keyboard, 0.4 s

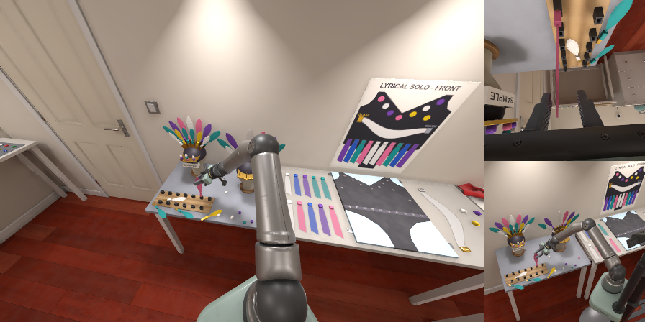R -262 695 651, -80 59 13, -16 0 -99, 36. Base. Head -27 40. Camera 875, 0 64 77, 100 0 0

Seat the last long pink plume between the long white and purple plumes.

> x36
